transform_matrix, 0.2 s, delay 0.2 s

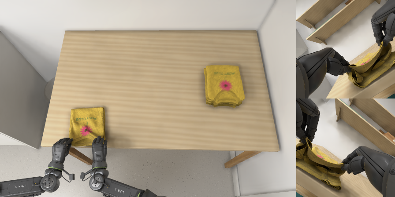R 549 -68 861, 73 17 -66, 67 5 74, 0, tips 12 37 105, 19 44 106, 2 44 106, -10 38 102, -23 40 92. L 539 58 865, 74 -12 -67, -67 0 -74, 0, tips 13 -35 105, 18 -45 106, 3 -41 106, -11 -38 102, -24 -40 92. Base. Camera 292 -361 1952, 40 6 -91, 6 -100 -4
right matrix: -0.158 0.668 0.727 0.549 0.984 0.045 0.172 -0.068 0.082 0.742 -0.665 0.861; gripper: 0.000; thumb: 0.012 0.037 0.105; index: 0.019 0.044 0.106; middle: 0.002 0.044 0.106; ring: -0.010 0.038 0.102; little: -0.023 0.040 0.092
left matrix: -0.094 -0.671 0.736 0.539 -0.992 0.003 -0.123 0.058 0.080 -0.742 -0.666 0.865; gripper: 0.000; thumb: 0.013 -0.035 0.105; index: 0.018 -0.045 0.106; middle: 0.003 -0.041 0.106; ring: -0.011 -0.038 0.102; little: -0.024 -0.040 0.092
base: 0.000 0.000 0.000

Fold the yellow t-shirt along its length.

right matrix: -0.169 0.668 0.725 0.549 0.982 0.052 0.181 -0.073 0.083 0.743 -0.664 0.849; thumb: 0.017 0.071 0.085; index: 0.015 0.023 0.095; middle: 0.004 0.034 0.100; ring: -0.010 0.039 0.102
left matrix: -0.081 -0.669 0.738 0.536 -0.994 -0.005 -0.114 0.052 0.080 -0.743 -0.665 0.849; thumb: 0.017 -0.071 0.085; index: 0.016 -0.023 0.095; middle: 0.005 -0.029 0.099
